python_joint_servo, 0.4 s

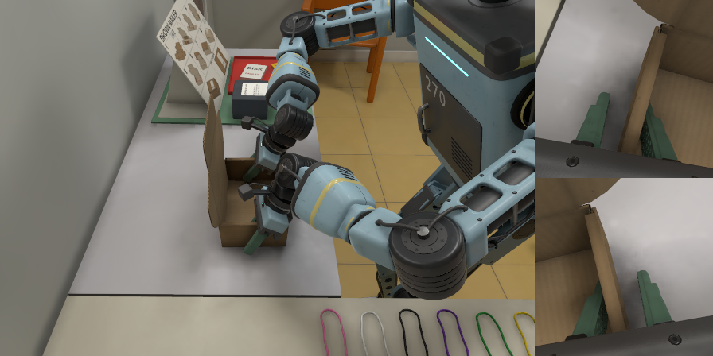R joints 95 24 -101 101 -139 85 -85, 527 -118 23, 49 -21 -84, -21 -97 12, 30. L joints 91 27 -95 97 39 -76 74, 560 118 23, 51 8 -85, -6 -99 -13, 31. Torso joints 455. Base. Camera 622 680 733, -13 -73 -67, -99 17 1
right.servo_j([1.650, 0.422, -1.755, 1.756, -2.433, 1.489, -1.475])
right.gripper.move(0.030)
left.servo_j([1.597, 0.473, -1.657, 1.690, 0.684, -1.328, 1.292])
left.gripper.move(0.031)
torso.move(0.455)
base.move(0.000, 0.000, 0.000)

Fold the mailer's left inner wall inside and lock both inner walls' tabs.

right.servo_j([1.630, 0.409, -1.785, 1.719, -2.474, 1.479, -1.463])
left.servo_j([1.586, 0.467, -1.676, 1.677, 0.624, -1.335, 1.329])
left.gripper.move(0.030)
torso.move(0.452)
